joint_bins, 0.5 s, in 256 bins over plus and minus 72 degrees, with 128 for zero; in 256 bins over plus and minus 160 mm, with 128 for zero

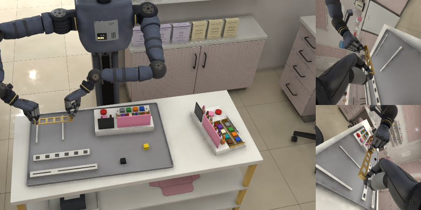R joints 82 84 -102 92 143 -52 -114, 476 -403 121, 38 13 -92, 3 99 15, 0, tips 15 38 125, 16 53 126, 7 44 64, -9 41 57, -21 41 52. L joints 66 2 -89 96 30 -48 6, 459 -226 120, 52 -15 -84, 4 99 -15, 0, tips 15 -40 125, 16 -56 125, 7 -44 66, -10 -41 59, -21 -40 53. Torso joints 756. Base. Camera 1764 -155 1468, -68 19 -71, 22 97 5

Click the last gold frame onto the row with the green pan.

128 129 130 148 117 141 146 0 128 128 128 128 128 128 128 129 127 128 129 127 128 128 128 129 145 128 149 128 125 130 0 129 123 126 129 133 126 128 128 126 128 127 126 127 126 127 128 128 128 128
